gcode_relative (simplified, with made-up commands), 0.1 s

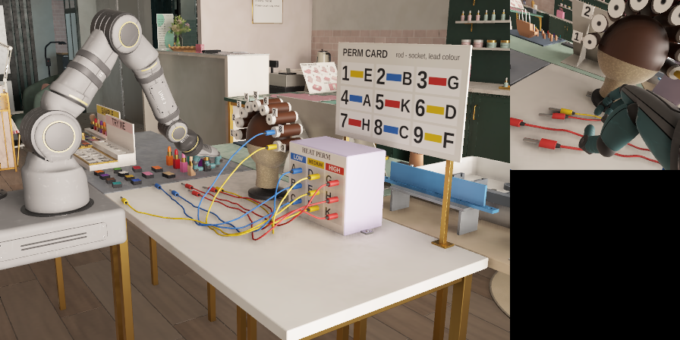R 529 195 91, 17 45 -88, 98 -19 9, 11, tips 14 23 90, 14 57 92, 5 36 62. Base. Camera -203 -1170 486, 53 81 -25, 83 -55 0

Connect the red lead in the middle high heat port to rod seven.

G91 G1 X-2.3 Y4.6 Z-8.9 A-0.3 B-0.3 C3.4 S11.1
